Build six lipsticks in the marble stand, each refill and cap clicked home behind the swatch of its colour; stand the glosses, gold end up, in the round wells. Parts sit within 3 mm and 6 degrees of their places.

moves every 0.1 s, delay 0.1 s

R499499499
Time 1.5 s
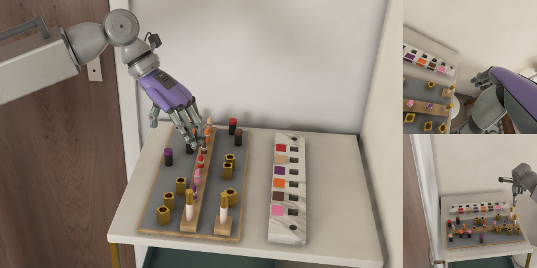C534 R489639465500600500586500449093t515490622i521603619m504605623r487605619l472601598e440595467

hold
Ri501500500r500493502l500498501
Ri502500500m501500500r500464501l501481507
Rm502500500r501441485l504457503
Ri502500500m502500500r503437465l509439482
Rr505459461l509450468
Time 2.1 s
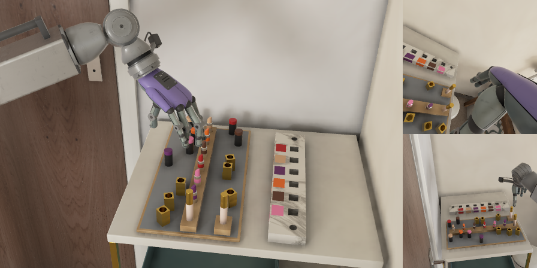C534 R489639465500600500586500449093t515490622i523603619m504605623r487585623l472592603e440595467

Rr503483470
Rr501497490l503491483
Rr500499497l502498494
R499497500r500499497
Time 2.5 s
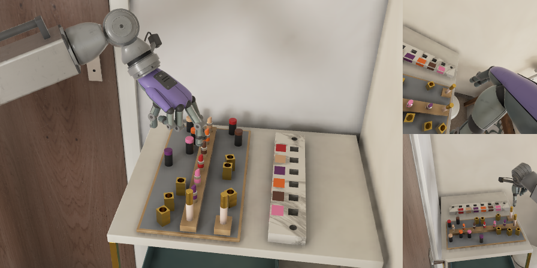C534 R489638465500600500586500449093t515490622i524603619m506605623r491532581l481533574e440595467

R499490500r500499496l501500498e501491500
R499482499e500483501
R499475499e501477500
R499473499e501475501
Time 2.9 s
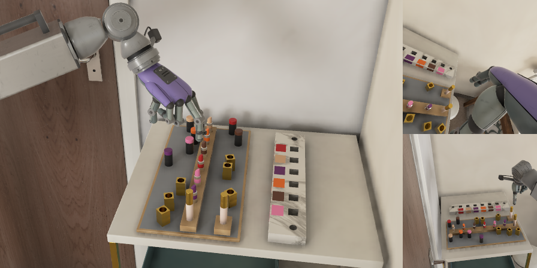C534 R489635465500600500586500449093t515490622i524603619m506605623r491532579l482533571e440591467

R499472499e501474501
R499474499e501476501
R499476499e501478501
R499478500e501479501
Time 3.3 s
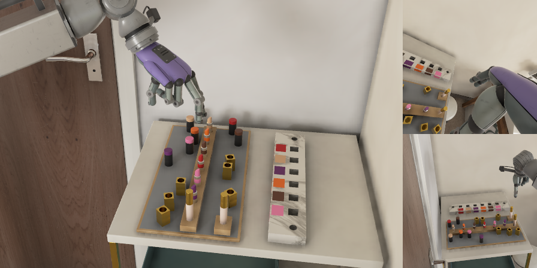C534 R489625465500600500586500449093t515490622i524603619m506605623r491532579l482532570e440580467

R499479500e501480501
R499483499e501484501
R499491499
hold
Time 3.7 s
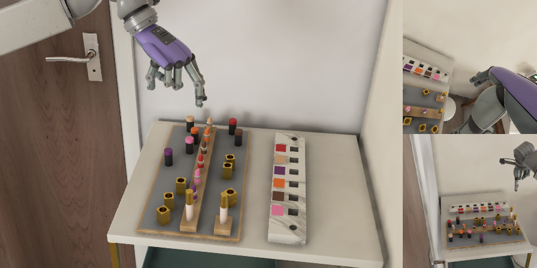C534 R489616465500600500586500449093t515490622i524603619m506605623r491532579l482532570e440572467

hold
hold
hold
hold
B503505503
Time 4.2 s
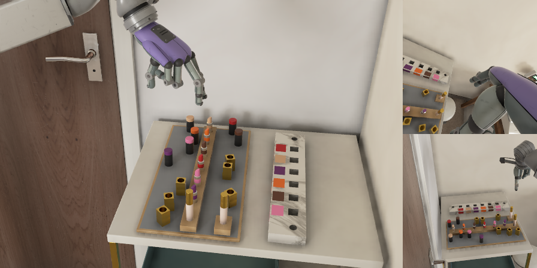C534 R489615465500600500586500449093t515490622i524603619m506605623r491532579l482532570e440571467

B510515508
B517527514
B523538520
B528546524
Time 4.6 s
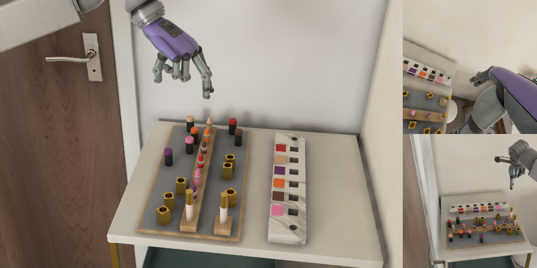C534 R494615472500600500587500451093t515490622i524603619m506605623r491532579l482532570e446571474

B531551526
B531551527
B528548525
B525541522
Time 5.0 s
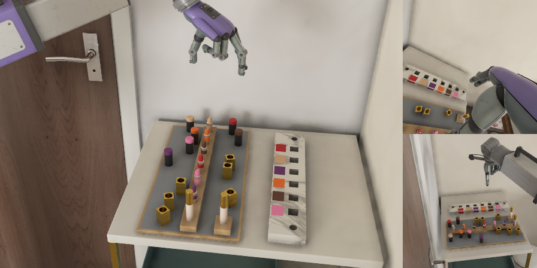C534 R510615495500600500590500457093t515490622i524603619m506605623r491532579l482532570e463571496

B520532517
B513521511
hold
hold
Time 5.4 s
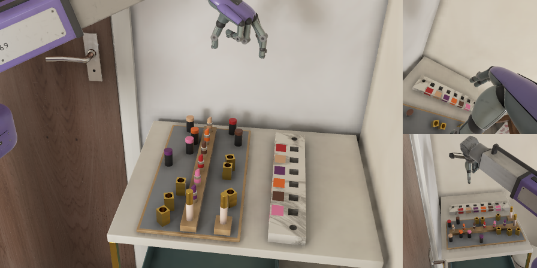C534 R523615516500600500593500462093t515490622i524603619m506605623r491532579l482532570e474571511

hold
hold
R500501500500499500500
R496504495500494500500t500504500i500497501m500496500
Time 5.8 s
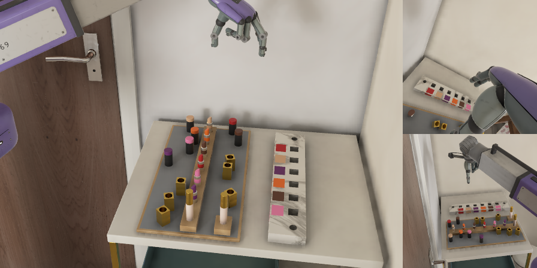C534 R523615517500600500593500462093t515490622i524603619m506605623r491532579l482532570e474571512

R492510489500487500500t500507500i500494502m500493500
R487517483500480500500t500510500i500491503m500490500
R484522478500474500500t500511500i500492502m500489500
R482526475501470500500t500512500i500491502m500489500
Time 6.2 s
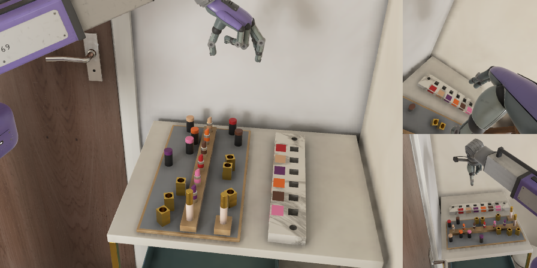C534 R520619513500600499598500478087t515496622i524598621m506599623r491532579l482532570e470575505

R481527473501468500500t500512500i500491501m500488500
R480529472501466500500t500510500i500490501m500488500
R481529473501466500500t500507500i500489500m500488500
R481529473500466500500t500506500i500489500m500489500
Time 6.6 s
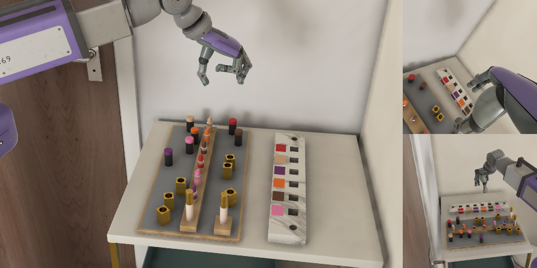C534 R512631503500600500597500524060t515510622i524587623m506585623r491532579l482532570e463585485

R481528473500466500500t500505500i500489500m500495500
R480529472501466501500t500505500i500495500m500495500
R480529472501466501500t500506500i500495500m500496500
R481528473500466501500t500507500i500497500
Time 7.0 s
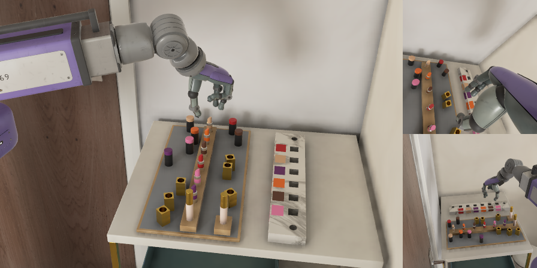C534 R504643492500600500574500567043t515517622i524574623m506575623r491532579l482532570e461596466

R481529473500466501500t500507498i499493499m500494498r500499498l500500499
R481529473500466501500t500499500i500499500m500499500r500500499l500500501
R480529473500466501500t500501500l500500501
R480529473500466501500t500507499i500499500m500498500r500500499l501500500
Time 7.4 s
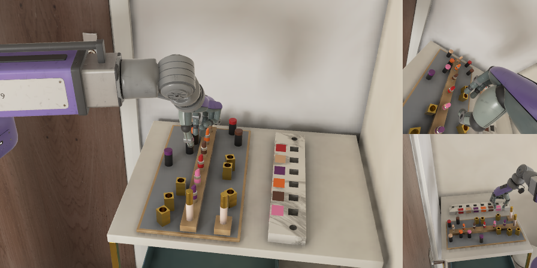C534 R497656481501600500534500594030t515524621i524569622m506569622r491531578l482532570e465606453

R481529473500466501500t502522494i499491499m500490497r500499496l501499497
R481529473500466501500t500501500i500501500m500501500r500500499l500500501
R481529473499466502500l500500501
R481527474499467502500t499488503i500506501
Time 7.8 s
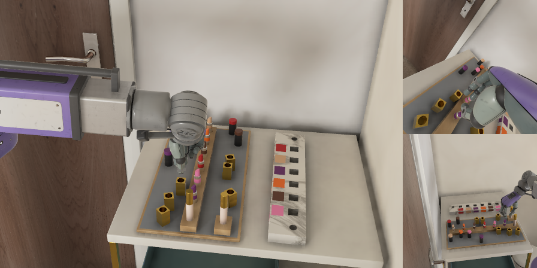C534 R489668471501600501486499599014t516536619i523565622m506564621r491531577l482532569e470616444

R482526475499469501500i500502500
R485521479499474501500
R489515484499480501500
R493508491499489501500
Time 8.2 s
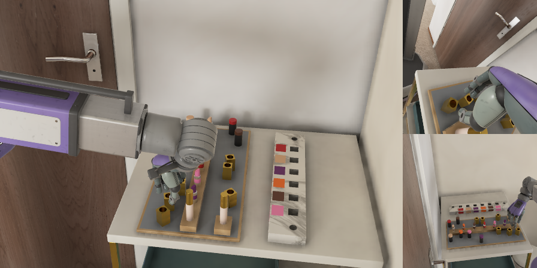C534 R482679461501600501446500584031t515524622i524571623m506571623r491532578l482532570e475625441

hold
hold
hold
hold
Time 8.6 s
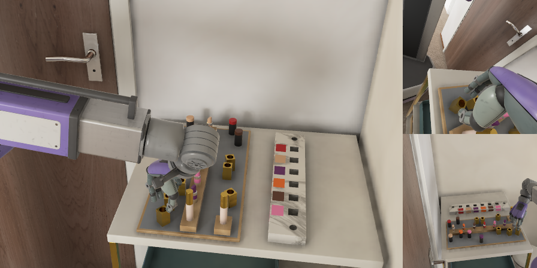C534 R480681459500600500438500579032t515524622i524571623m506571623r491532578l482532570e475627441

hold
R499499499
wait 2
R498506499500499500500t500504500i500499500m500497500
R498514500t500505500i500497500m500495500
R498515500t500505500
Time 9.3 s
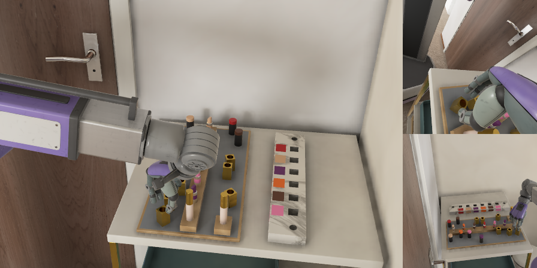C534 R480683459500600500438500578029t515526622i524571623m506570623r491532578l482532570e475627441

R499512500t500504500i500497500m500495500
R499506499t500504500i500497500m500495500
Rt500504500i500497500
Rt500499500i500497500m500501500
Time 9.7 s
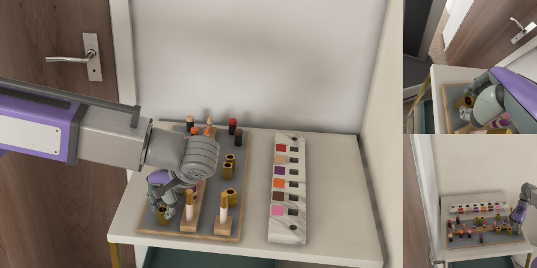C534 R480687459500600500438500578020t515530622i524567623m506564623r491532578l482532570e476632441

Ri500497500m500501500
Ri500496500
Rt500505499i500499500m500496499
Rt501512497i499497499m500494498r500499497l501500498
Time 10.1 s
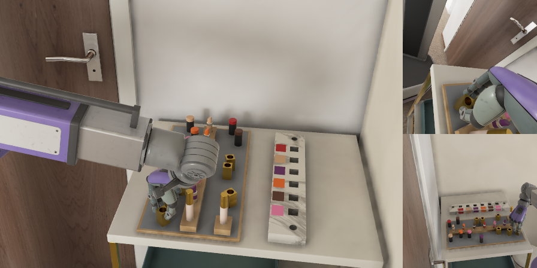C534 R480687459500600500438500578021t515529622i524564623m506565623r491532578l482532570e476632441

Rt501517495i499495498m500491497r500499496l502499496
Ri499494498
R499493500i499493498r500499496l502499496
R499482500500501500500m499491497r500499496l501499496
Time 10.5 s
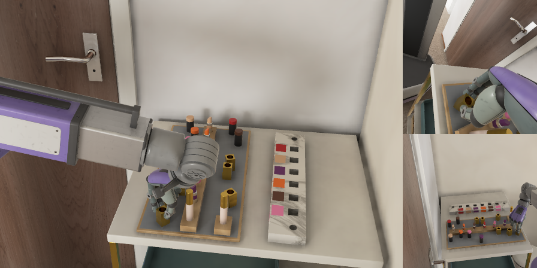C534 R480687459500600500438500578017t515532622i523564622m506564623r492531575l483531566e476632441

R500469499500504500500r500499496
R502457499500506500500r500499496l501499496
R508449501500508500500m500492497r500499496l501500497
R515445503500510500500
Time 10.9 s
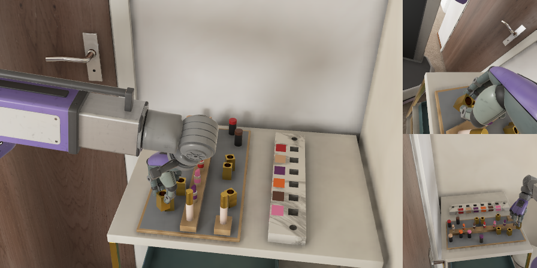C534 R481673459500600500443500582017t515531622i523564622m506563623r492529571l483530561e475622441

R528455505500512500500r500499496l500501498
R543475509501514500500
R555491511501515500500r500500496l500501498
R560498512500515500500
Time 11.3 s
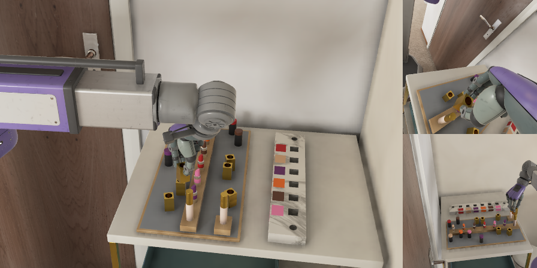C534 R495658462500600500458500591017t515531622i523564622m506563623r492528567l483530558e482608440

R561499512500516499500r500500496
R560500513500516499500
R559502512500516499500
R559507512500516499500
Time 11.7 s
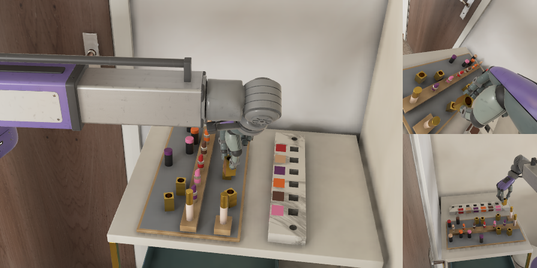C534 R520658467499600499479500598017t515531622i523564622m506563623r492529565l483531557e502608442

R558513512501516498500
R556519512501516498500
R550526510500515499500
R543534508500513499500
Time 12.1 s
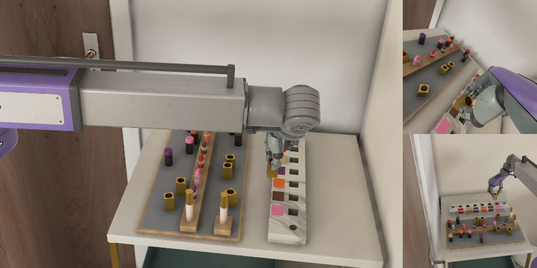C534 R544665472499600500501500600017t515531622i523564622m506563623r492529565l483531557e520612445

R532536506500511498500
R518534504500508498500
R507524501500505499500
R501512500500503499500
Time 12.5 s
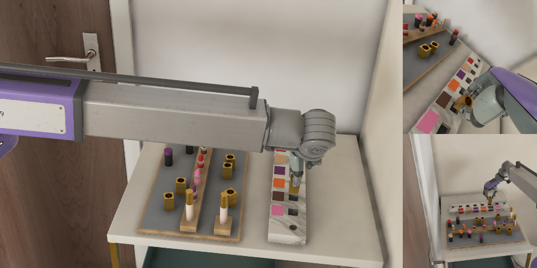C534 R555679475499600500515500599017t515531622i523564622m506563623r492529565l483531557e530624447

hold
hold
hold
hold
R499500499500498500500
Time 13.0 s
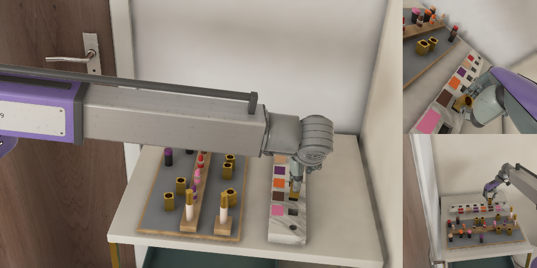C534 R555681475500600500516500599017t515531622i523564622m506563623r492529565l483531557e530627447

R499501499500496500500
R499502499
R499502499
R499503500
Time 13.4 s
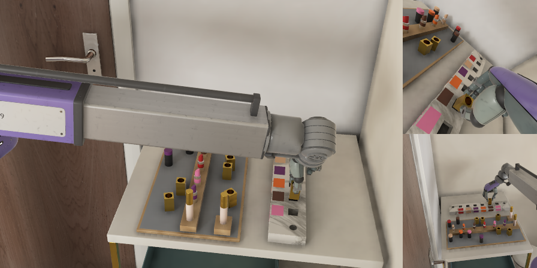C534 R556682475500600500513500599017t515531622i523564622m506563623r492528565l483531557e531628447

R499504500t500515495i500495499m499491496
R499504500
R499503499
R499503499
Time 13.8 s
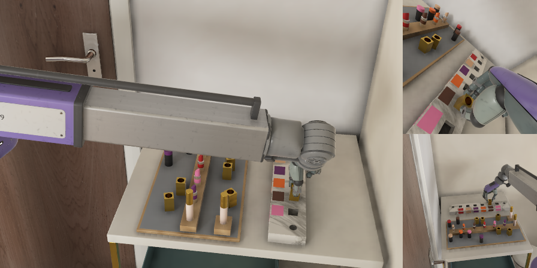C534 R556684475499600500513500599017t515531622i524564622m506563623r492529565l483531557e531630447

R498503499
R498503500
R499503500
R499503500
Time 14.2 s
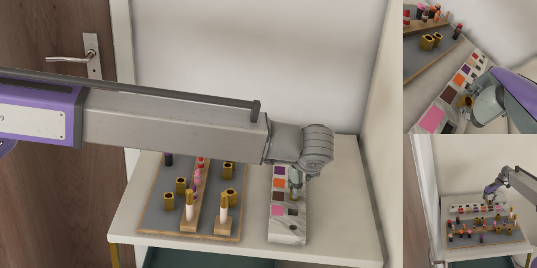C534 R555686475500600500513500599017t515531622i524564622m505563623r492529565l483531557e530632447

R499503499
hold
R499500500
hold
